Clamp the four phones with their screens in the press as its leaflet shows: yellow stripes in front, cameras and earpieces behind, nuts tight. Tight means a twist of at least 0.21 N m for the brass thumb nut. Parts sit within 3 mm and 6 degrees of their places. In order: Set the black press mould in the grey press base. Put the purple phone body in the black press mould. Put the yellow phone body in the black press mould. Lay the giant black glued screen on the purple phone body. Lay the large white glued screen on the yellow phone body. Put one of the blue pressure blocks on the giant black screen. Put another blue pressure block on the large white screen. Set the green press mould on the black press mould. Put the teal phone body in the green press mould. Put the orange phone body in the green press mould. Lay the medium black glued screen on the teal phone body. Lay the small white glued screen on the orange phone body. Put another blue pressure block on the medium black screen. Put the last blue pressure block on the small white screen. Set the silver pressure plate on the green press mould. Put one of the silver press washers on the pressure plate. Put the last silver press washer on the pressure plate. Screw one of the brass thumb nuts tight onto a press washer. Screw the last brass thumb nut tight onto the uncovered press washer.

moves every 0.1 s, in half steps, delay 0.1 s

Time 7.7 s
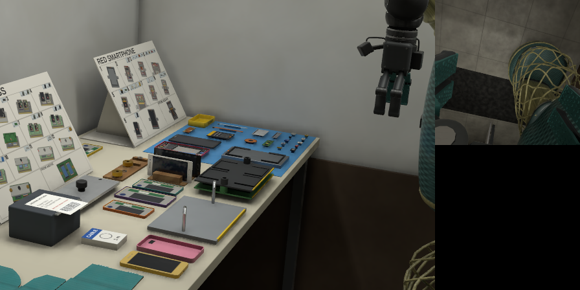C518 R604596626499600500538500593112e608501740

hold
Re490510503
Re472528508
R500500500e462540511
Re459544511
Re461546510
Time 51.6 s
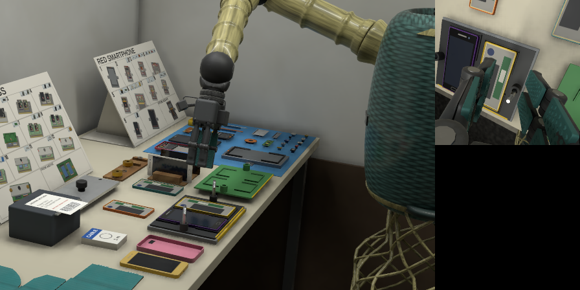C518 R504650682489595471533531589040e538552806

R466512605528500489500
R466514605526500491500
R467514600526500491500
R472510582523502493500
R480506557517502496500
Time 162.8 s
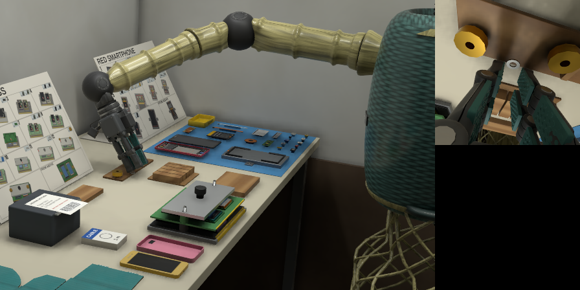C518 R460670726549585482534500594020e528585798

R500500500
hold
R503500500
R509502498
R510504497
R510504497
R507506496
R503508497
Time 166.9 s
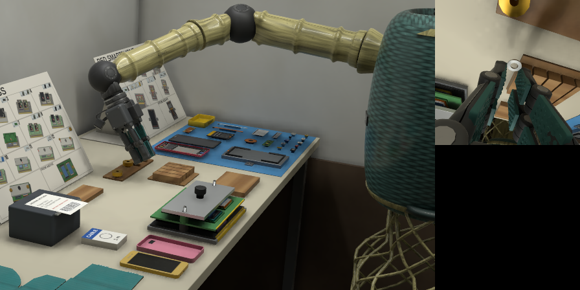C518 R466660714549585482534500594014e528580798

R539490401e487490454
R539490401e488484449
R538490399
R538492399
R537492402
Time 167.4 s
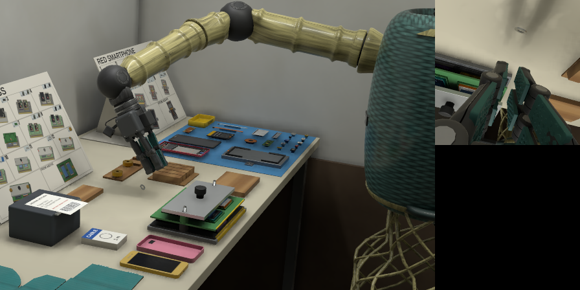C518 R477657686549585483534499594012e525576785

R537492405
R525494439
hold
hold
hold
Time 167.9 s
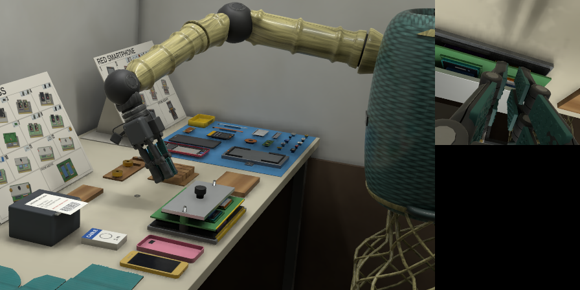C518 R483656670549585483534500594012e523576774

hold
R494504526502500506500
R486508557503500510516
R478508585505500515500
R475510597507500518500
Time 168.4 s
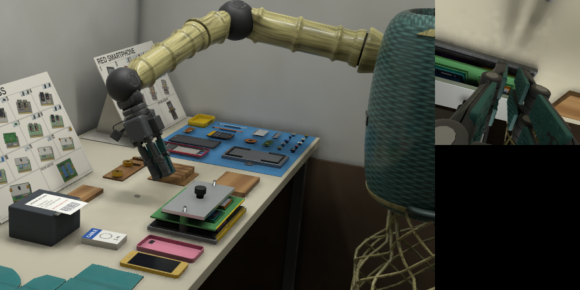C518 R481657678545588484534500594015e524575779

R474512602508500519500e523470570
R473514604507500520500e524470569
R473512604506500519500e526474567
R473512604507500518500
R472512603508500519500
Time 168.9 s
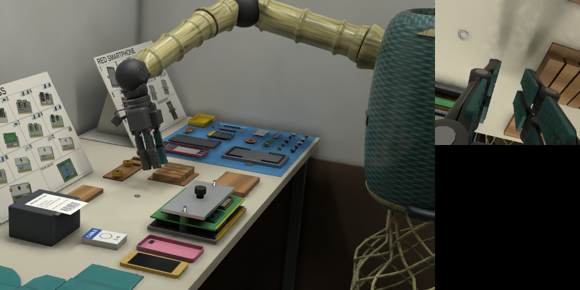C518 R473661707528595489535500594028e530568798

R472512603508500519500
R473514604508500519500
R473512604508500519500
R472512603508500519500
R474512599507500520500
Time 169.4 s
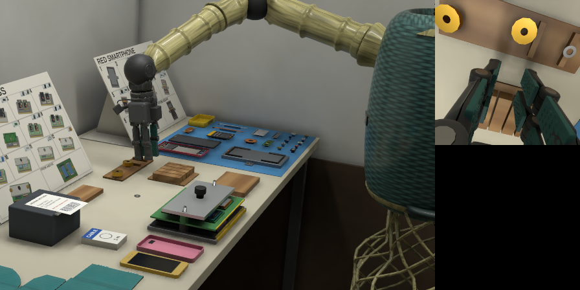C518 R466665737510599497535500594028e539564815

R481510579506500516500
R486506554505500509500
R492502528504500505500e508492509
R496500511e504492502
Re502494499
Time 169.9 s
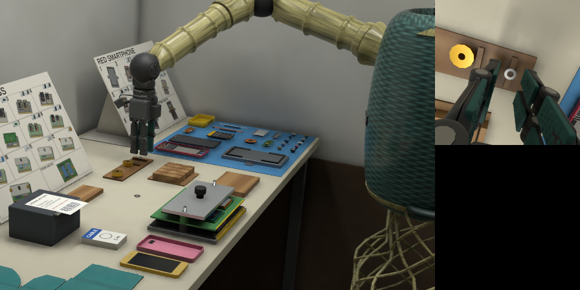C518 R462667753500600501535500594028e545563825

hold
hold
hold
hold
R496514501498500501494
R493528504
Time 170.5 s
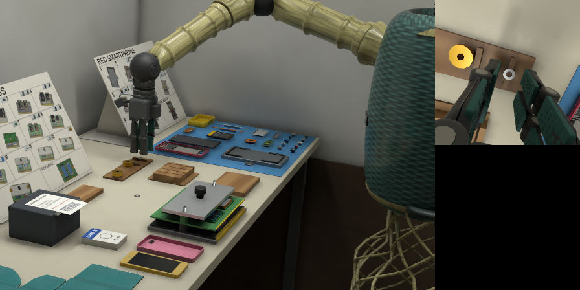C518 R462667753500600501535500594028e545562825

R495530504
R498520501
R502510499
hold
hold
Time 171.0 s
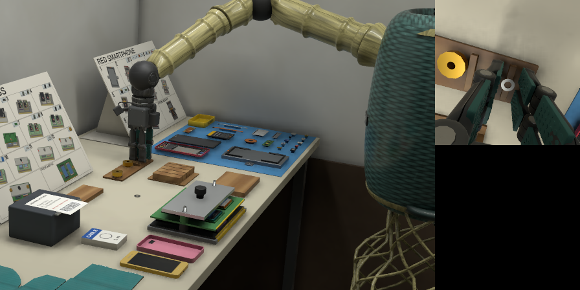C518 R461673753499600500535500594022e544566825

R500500500500500500487
hold
hold
hold
hold
R500498500500500500497
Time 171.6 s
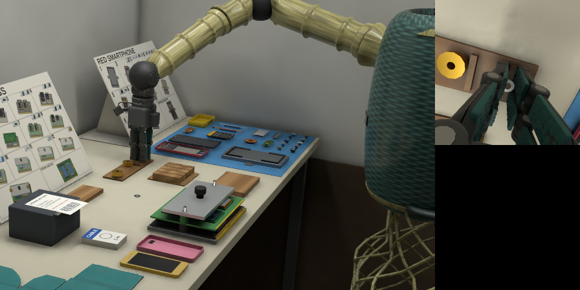C518 R461673754499600500535500594011e544566825

hold
hold
hold
R503476492
R504456480
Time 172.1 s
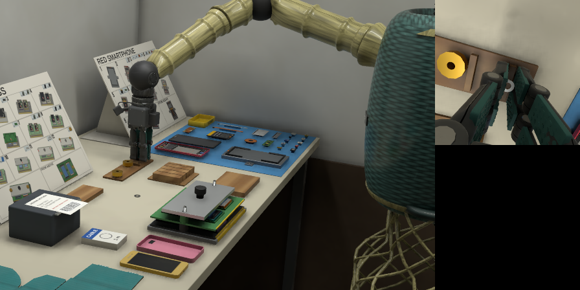C518 R461672754499600500535500594011e544566825

R510454457
R518466432
R522480412
R526488404
R528490400
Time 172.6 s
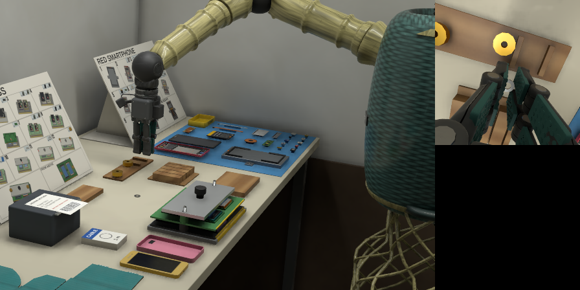C518 R465663737499600500535500594011e542559819

R528490400
R528492400500500500500
R526492401
R526492401
R528492400
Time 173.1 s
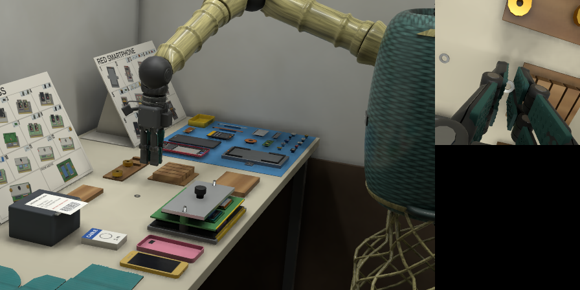C518 R472661709499600501535500594011e535556802

R528492400
R526492401e482492426
R526492401e485490424
R528490400
R528492400
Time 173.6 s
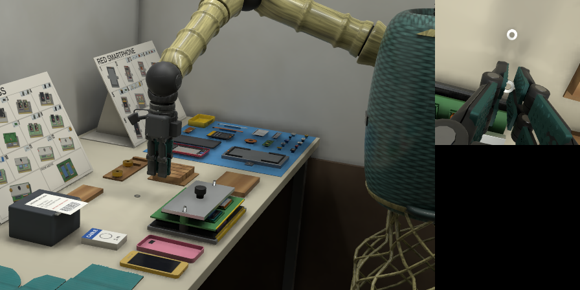C518 R479658681499600501535500594011e530554782

R527492403
R526492401
R526492401500500500500
R527492403
R526492407e500500421
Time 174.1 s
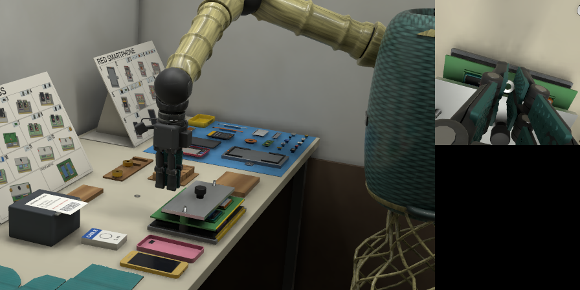C518 R487656654499600501535499594011e527554760

R518494426e502500435
R514496449e503500458
R509498474
R502498490
R500498497
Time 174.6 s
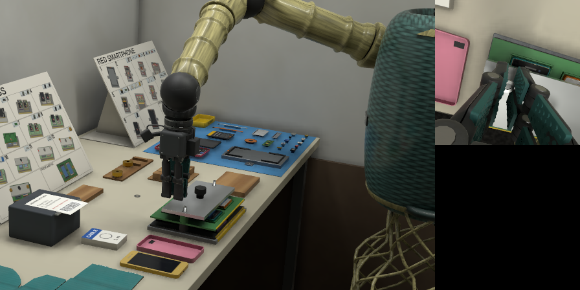C518 R491655639499600501535499594011e527555744

hold
hold
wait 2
R514502483
R528506465
R533506461
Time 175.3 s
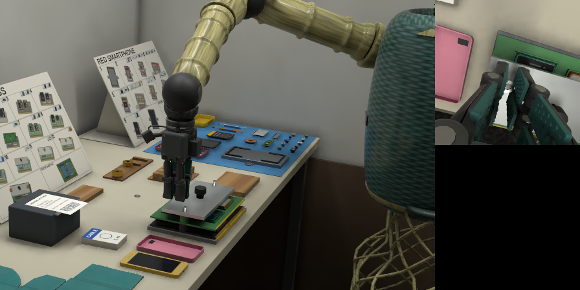C518 R493655636499600501535500594011e527555743

R527504467
R516502481
hold
R500500500499500498500
hold
